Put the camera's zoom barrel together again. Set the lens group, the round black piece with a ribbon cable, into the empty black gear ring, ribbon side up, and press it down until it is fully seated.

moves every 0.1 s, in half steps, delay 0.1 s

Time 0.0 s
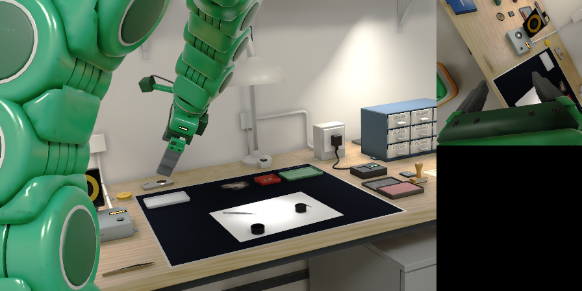C516 R468570486454580539504458591094e506481402

hold
R509504504497504501500
R525510512493510501494
R548518524488520504500
R570524535482528506495
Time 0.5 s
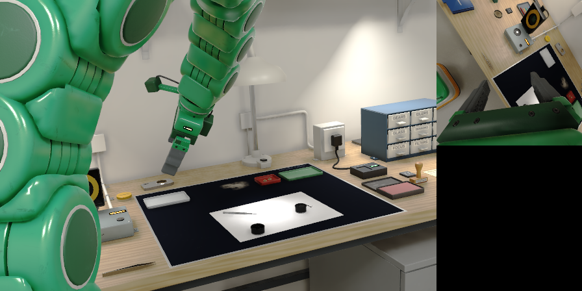C516 R474572489456581538512463592088e507482406

R585528541481534505500
R592532544479538504494
R594536549479540504500
R595534552481540503494
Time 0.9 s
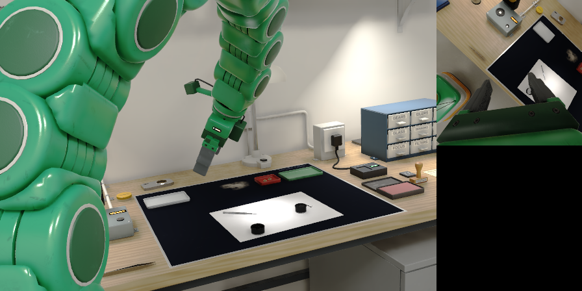C516 R491578497461585536534477591077e509485414

R594536551482540501500
R593534553484540502494
R593536558487540501500
R589536558487542501493
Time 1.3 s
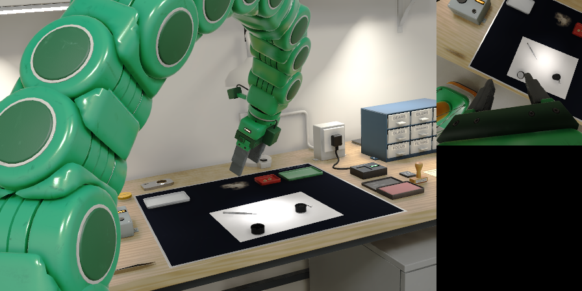C516 R513587510470589534563492577065e514495431

R586540563489542500500
R581544566490540498493
R575550565492538499500
R568554567494536498500
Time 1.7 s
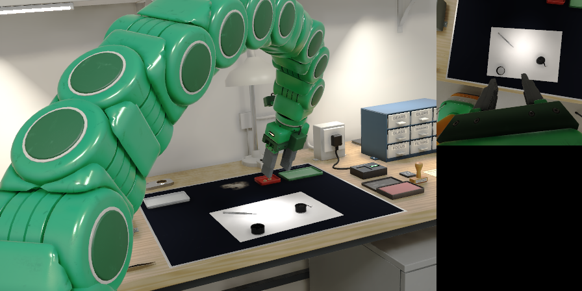C516 R531597524479592533583499556051e518509446

R561558568497536497500
R550566568499534497500e512582555
R540570566501532498500e517584548
R533568563504528500497e511586541
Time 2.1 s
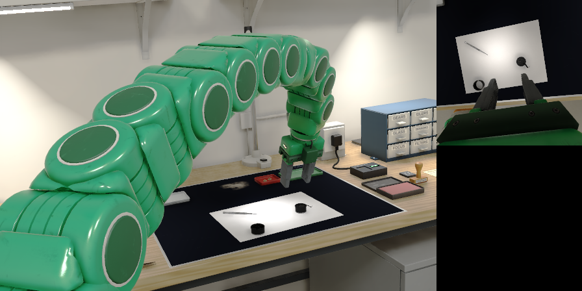C516 R542610539488593534594500534051e521527458

R522562552504524500500
R513546536504518500500
R507524525504510500500
R504510510
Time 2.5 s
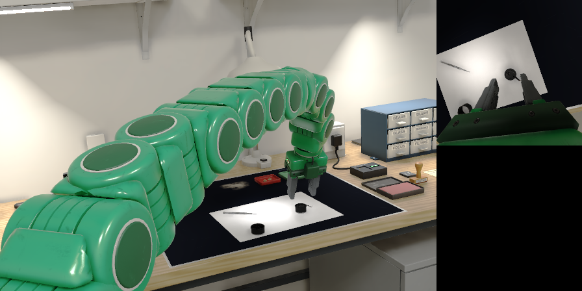C516 R545620548491593537598500522048e522542464

R499504502
hold
hold
R497510512
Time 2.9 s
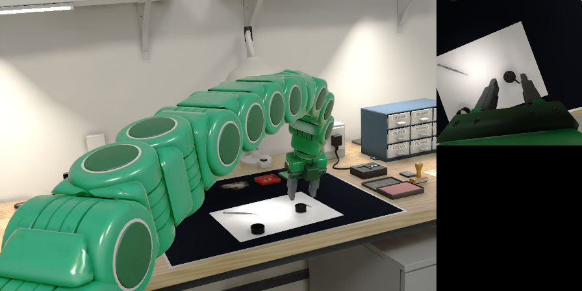C516 R545621548492592537598500522048e521542464

R495520524502502501500
R493528523
R497524518
R498524510501500498500
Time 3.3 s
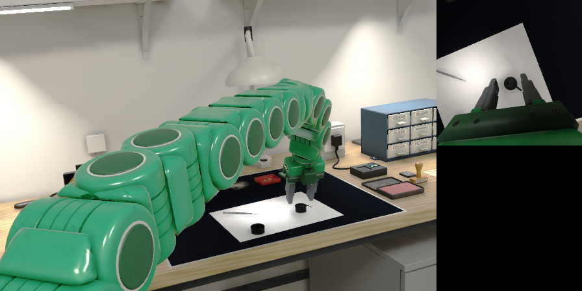C516 R544626552492592538598500521048e521550467

R501518503
R500508500
hold
hold
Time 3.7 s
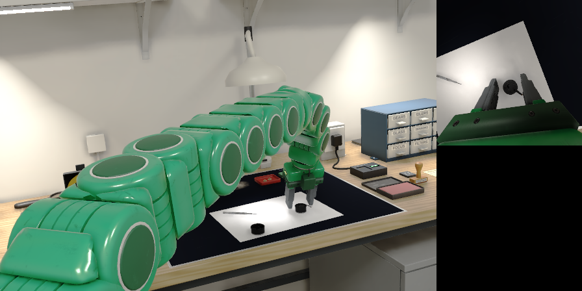C516 R544628553492592538598500521048e520552468

R501500498500500500474
hold
hold
hold
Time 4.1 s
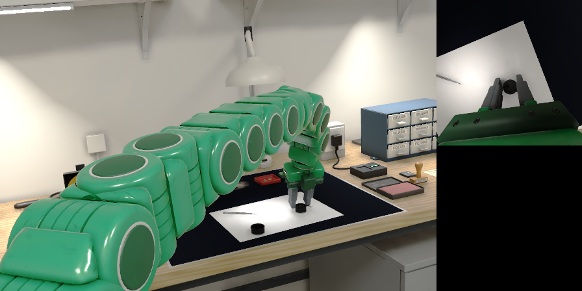C516 R544628553492592538598500521031e520551468

hold
hold
R495482496500498500500
R489466489501494498500
R480466479501486492500
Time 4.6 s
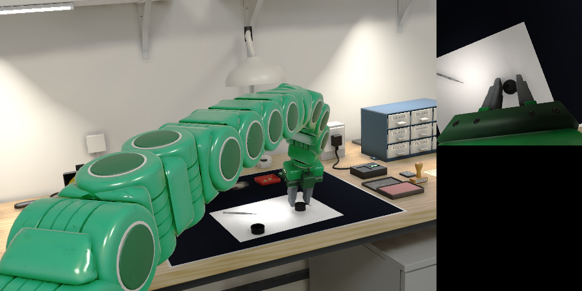C516 R543625551492592538597499523031e520547466

R473470472501476487500
R467482465500472485500
R463488463501470483500
R461498458499468482500
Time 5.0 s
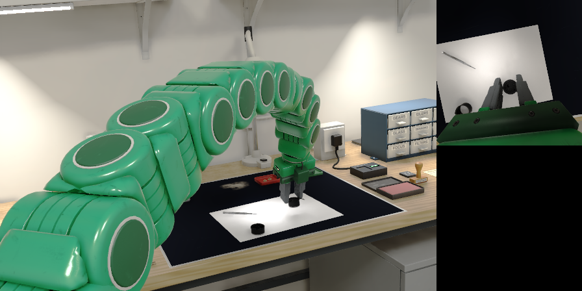C516 R536622544495592539590487541031e515532462

R463498459501468483500
R465504464500470485500
R472502469500474485500
R479504476500480489500
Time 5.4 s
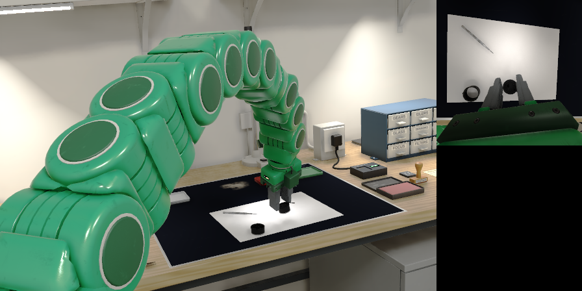C516 R529622536499592539577476560031e509523457

R485502485500486494500
R492500493499492497500
hold
hold
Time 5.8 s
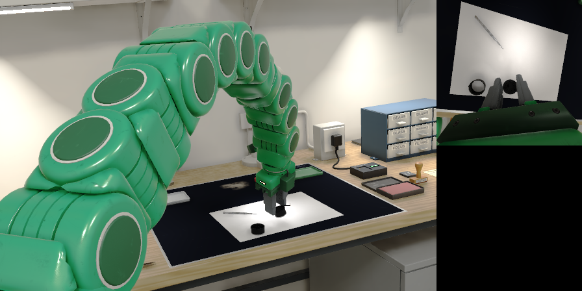C516 R527622534499592539571474565031e508522456

hold
R488500493
R476500484
R466500477
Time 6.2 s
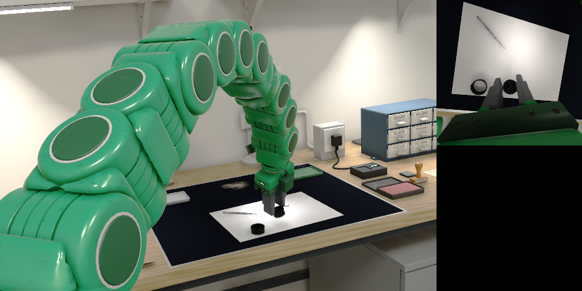C516 R524623532499592539572474565031e506521455

R458500472
R455504468
R459500473
R468500478
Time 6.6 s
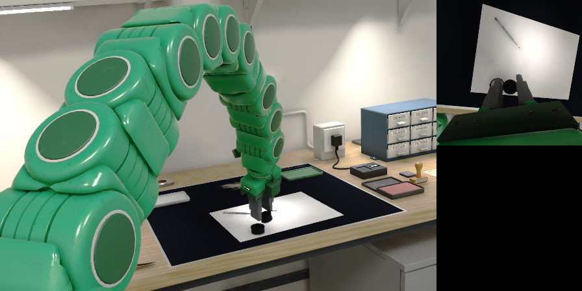C516 R515623526499592539572473565031e500516452

R476502484
R488502493
R496504498
R498506499
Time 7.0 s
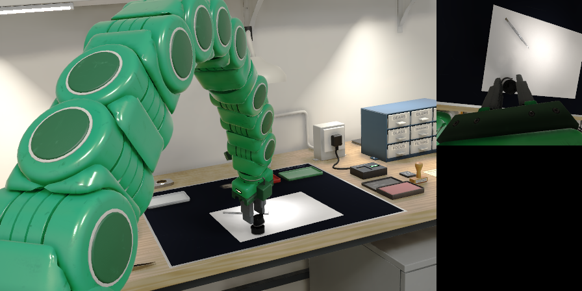C516 R512623524499592539572474565031e498515451

R498504499
R496502498
R496502498
R496502498500502500500
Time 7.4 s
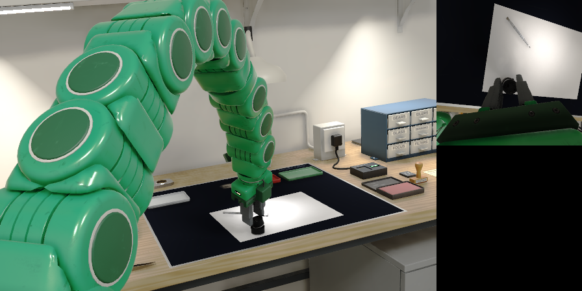C516 R512624524498592539572474565031e498515451

R496502498499504502500
R498500499501508503500
R498500499500512504500
R497500501500514506500
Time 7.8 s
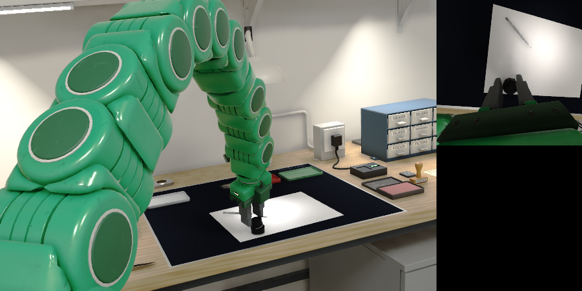C516 R511625523499592539576475560031e497515452

R497500501500516506500
R500500500499520508500
R502500501501522509500
R502500501501522509500
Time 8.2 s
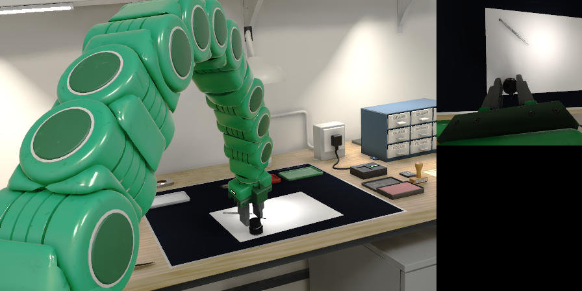C516 R511625524499592539585480549031e496516452

R500500500501522509500
R500500500501522509500
R499500502500522511500
R500500500498522510500
